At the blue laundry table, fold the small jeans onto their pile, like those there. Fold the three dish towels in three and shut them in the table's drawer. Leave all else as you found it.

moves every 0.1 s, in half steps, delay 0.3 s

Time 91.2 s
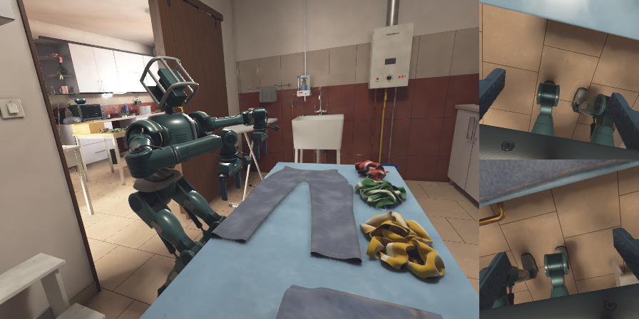C515 R484591465500600499460500408110e417546434 L520579556500600499460499408110e509535629

hold
E490492
E465474
E434453
E413438
E412437
E434452
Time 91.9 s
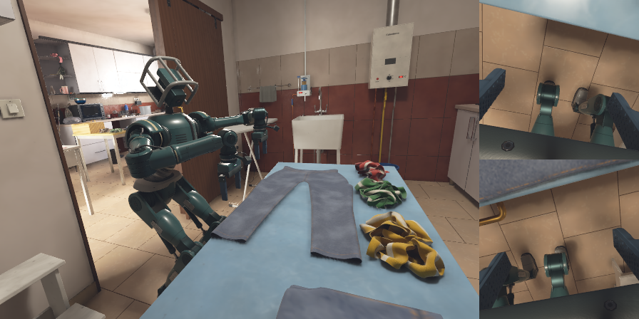C515 R484591465500600500460500408110e417546434 L520579556500600499460499408110e509535629

hold
hold
hold
hold
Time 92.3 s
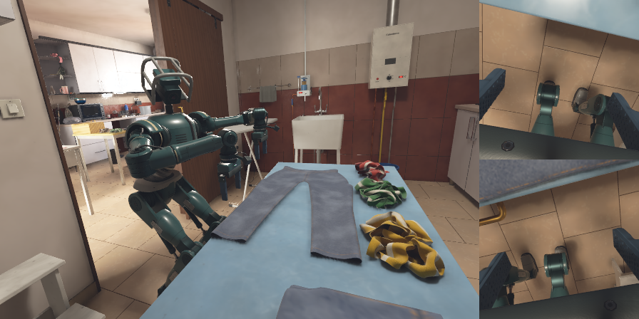C515 R484591465500600500460500408110e417546434 L520579556500600499460499408110e509535629

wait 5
Re500496500 L500502500e500496500
R500502500e498492499 Le502492501
Re497488501 Le499490502
Re497488501 Le501490503
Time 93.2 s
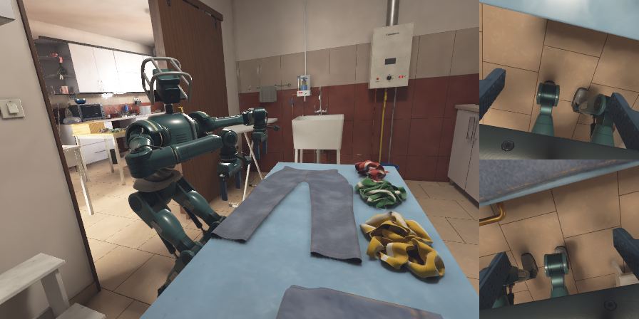C515 R484591466500600500460500408110e417546434 L520579556500600499460499408110e509535629

hold
Re497484501 Le499486502
Re497478501 Le499480502
Re497476501 L500500500e499478502
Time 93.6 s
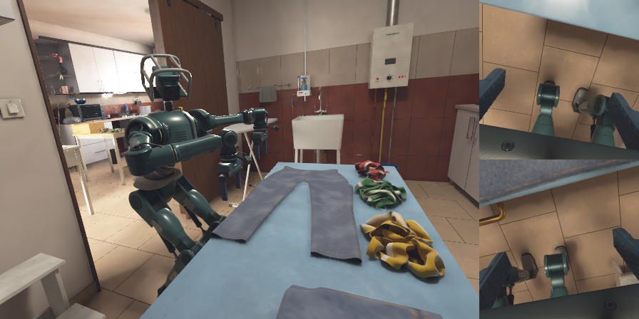C515 R484591465500600500460500408110e416544434 L520579556500600499460499408110e509533629

Re497478501 Le499480502
Re499476502 Le499478502
Re499476502 Le499478502
Re499478502 Le499480502
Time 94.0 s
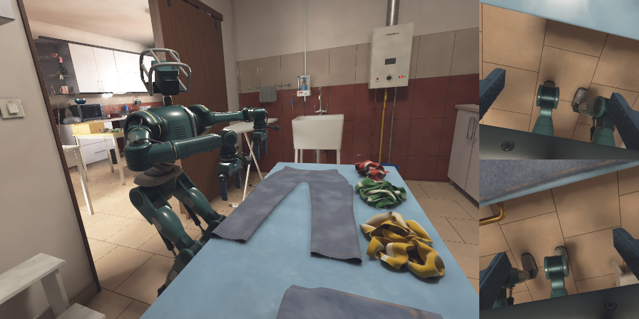C515 R484591465500600500460500408110e416539434 L520579556500600499460499408110e509528629

Re499480502 L502502501e499482502
Re499480502 Le499482502
Re498480503 Le498482499
Re499478504 Le498478499
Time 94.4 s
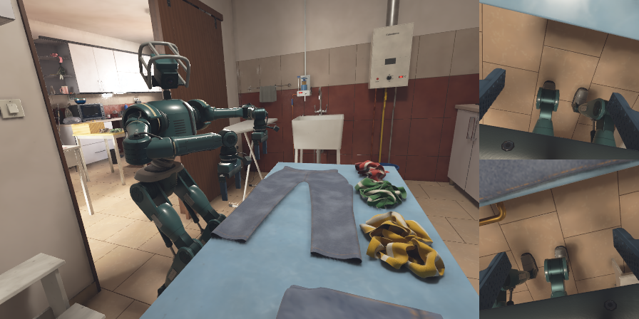C515 R484592465500600499460500408110e416534434 L520579556500600499460499408110e509524630

R500500500e499474504 Le498476499
Re499472504 Le498476499
Re501472506 Le499476497
Re501474506 Le499476497
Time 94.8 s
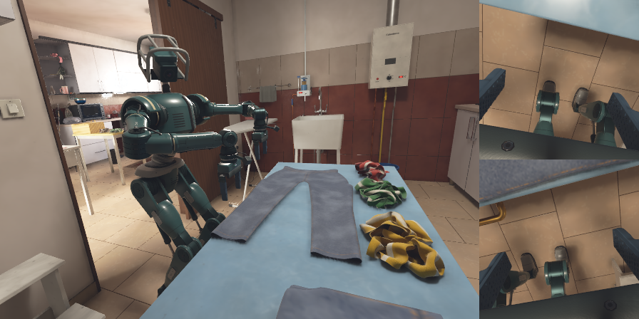C515 R484591465500600500460500408110e416529435 L520579556500600499461499408110e509519629

R500500500e501476506 Le498476496
Re501474506 Le498476496
Re503474507 Le498476496
Re503474507 Le498476496
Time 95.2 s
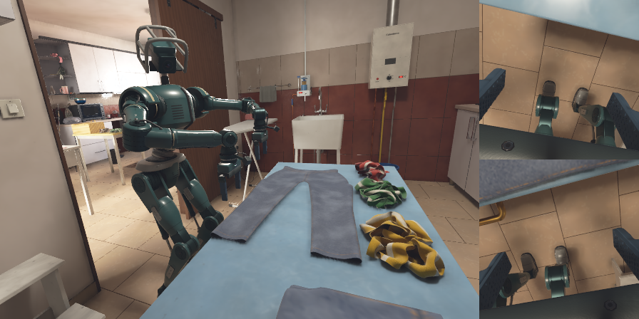C515 R484592465500600499460500408110e416523436 L520579556500600499461499408110e508514629

Re503476507 L500498500e498476496
Re503478507 Le498478496
R500498500e501482506 Le498484496
Re501486506 Le498486496
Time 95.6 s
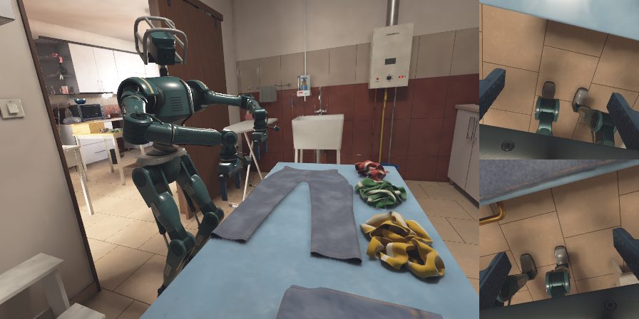C515 R484592465500600500460500408110e417518438 L520579556499600499461499408110e508508628

hold
Re501490503 Le498490499
hold
hold
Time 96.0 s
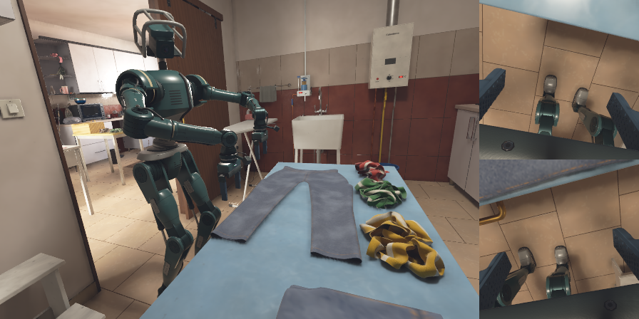C515 R484591465500600500460500408110e417515439 L520579556499600499461499408110e507505627

Re500496500 Le500498500
hold
L502498501
hold
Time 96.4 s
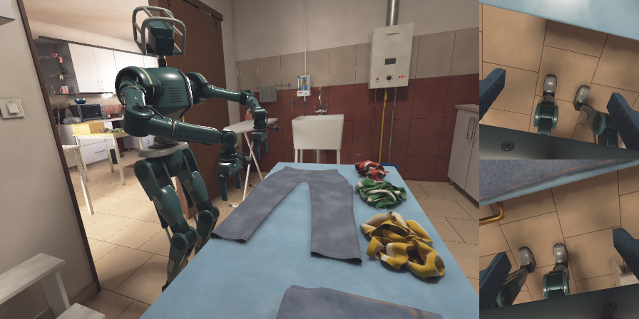C515 R484592465500600499461500408110e418513439 L520579556499600499461499408110e507504627

hold
R500498500500500500460 L500498500500502500460
R501498496500504500460 L502498497500506500460
R500496488500510500460 L504500493500508500460
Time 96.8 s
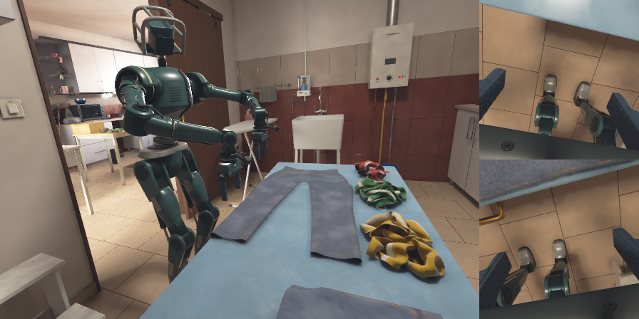C515 R484591465500600499460500408110e418513439 L520579556499600499461499408110e507504627

R502494479500516500460 L506500487501514498460
R501492472500520500460 L508498484501520498460
R502492468500524500463 L512496482500524500464
R501492465500528500500 L513498480500528500500
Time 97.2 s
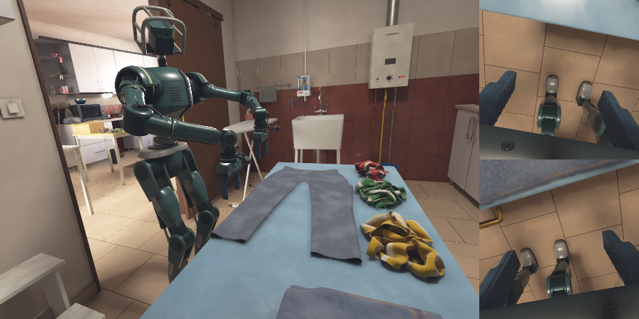C515 R484591463500600499454500411081e417513439 L521579554500600499454499411080e508504625

R501490462500530500500 L513498480500530500500
R502490461500528500500 L511498479500530500500
R502490461500528500500 L514496478500528500500
R502490463500528500500 L513498477500528500500
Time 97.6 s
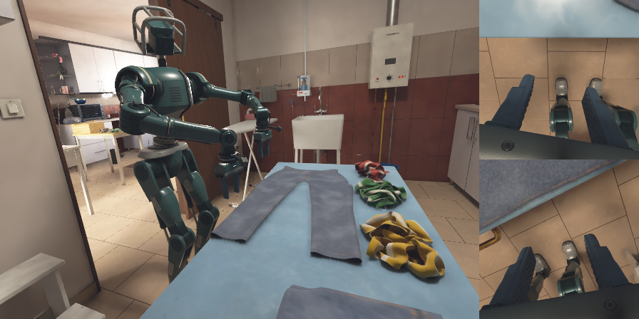C515 R484589456500600500437500422045e415512438 L523579550500600500437499422044e508504621

R502490463500530500500 L513498480500528500500
R504490462500530500500 L513498480500530500500
R504490462500528500500 L514498478500528500500
R502490463500528500500 L513498477500528500500e502492475
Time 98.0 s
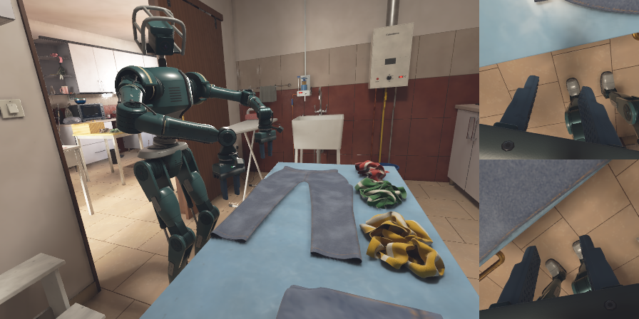C515 R485587447500600500422500438044e414510437 L526578545500600499422499438044e509504615

R501490462500528500500 L513496477501528498500
R501490462500528500500 L514496478501528498500
R502490461500530500500 L513498480500530500500
R504490462500530500500 L513498480500530500500
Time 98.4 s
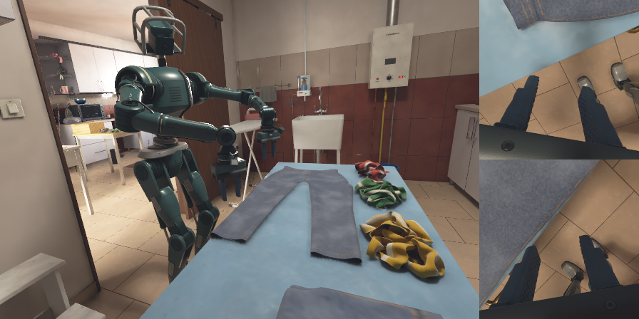C515 R485585439500600500410500456044e413509436 L529578541500600500410500456044e509503610

R502492463498528499500 L513498477500528500500
R502492463498528499500 L514498478500528500500
R501490462500528500500 L513498480498528499500
R502490463500528500500 L513498480498528499500
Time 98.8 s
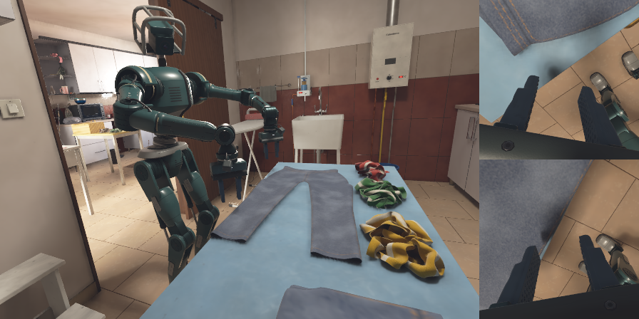C515 R486582431500600500403500477044e413508436 L532577536500600500403500477044e509503604

R502490463500528500500 L514498478500528500500
R504490462500528500500 L513496477501530498500
R504490462500530500500 L513496477501530498500
R502490463500528500500 L513498480500528500500
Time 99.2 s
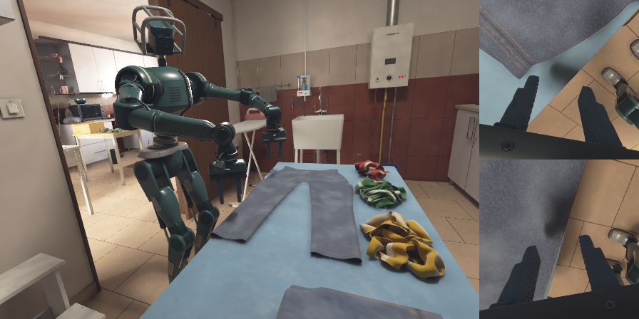C515 R486580422500600500400500499044e414508436 L535577531500600499400500499044e508503598

R501490462499528502500 L513498480500528500500
R501492462499528502500 L513498480500528500500
R503492466500526500500 L511498479500526500500e494492470
R503492471500522500500 L511498483501522498500
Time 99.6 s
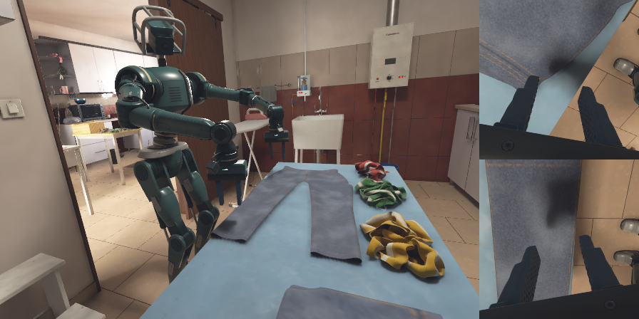C515 R486578414500600500402500521044e416507437 L537577527500600500402500521044e507503592

R502494479498516499500 L509496487501516498500
R502496487498512499500 L504498491500512500500
R501498491 L502500497
hold
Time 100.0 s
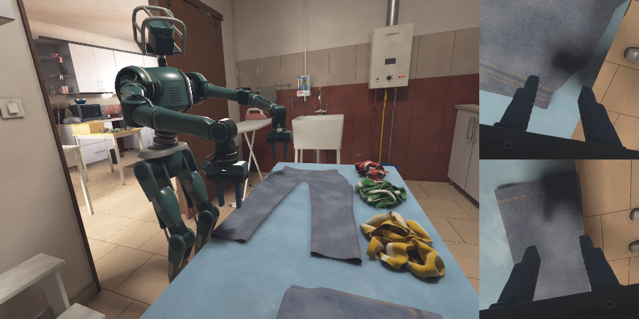C515 R486577408500600500407500537044e419506437 L540576523500600500407500537044e505502586

hold
L500500500
hold
R497500501
L499500502 B501499500
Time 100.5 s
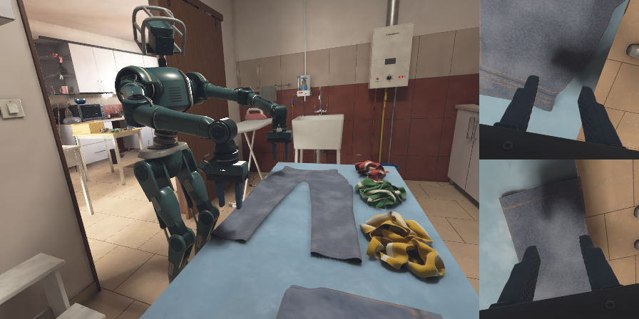C515 R487576407500600500408500539044e420506438 L540576522500600500408500539044e505502586

R498500503 L498500503 B502499500
R497500505 L497500505 B502499500
R496500507 L496500507 B503498500
R495500508 L495500508 B504497500
R495502508 L495500508 B504497500
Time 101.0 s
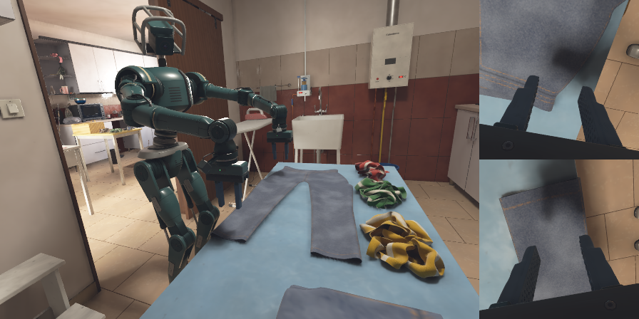C515 R486576407500600499408501539044e419506437 L540576522500600500408500539044e506502586

R495502508 L495502508 B505497500
R492500512 L492500512 B506496500
R491500513 L492502512 B506496500
R490502512 L491502513 B506496500
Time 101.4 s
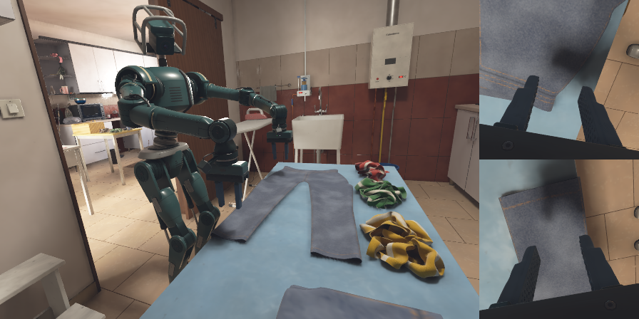C515 R486576407500600499408500539044e418506434 L540576522500600500408500539044e508502587

R488500514 L490500515 B507495500
R491498518 L489500517 B508494500
R489500517 L489500517 B509494500
R487500516 L488500518 B509494500
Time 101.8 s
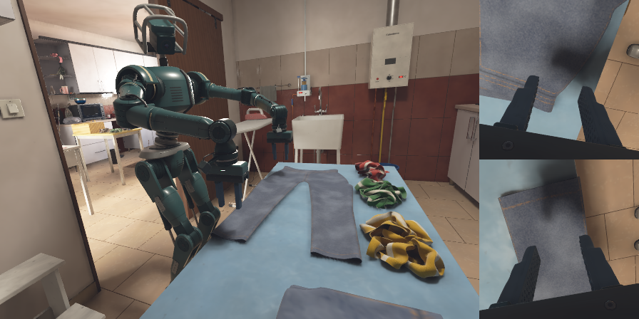C515 R486577407500600499408501539044e416506429 L540577523500600500408501539044e511502589

R488500518 L487500520 B510494500
R487500520 L487502520 B510493500
R486502522 L487502520 B510493500
R484500521 L486502522 B511493500
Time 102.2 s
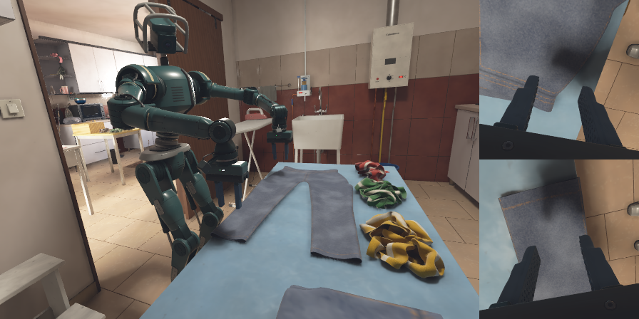C515 R486576407500600499408501539044e415506424 L540576522500600500408501539044e515502590

R485500523 L485500523 B512493500
R485500523 L485502523 B512492500
R484500525 L484502525 B512492500
R482500524 L484500525 B512491500
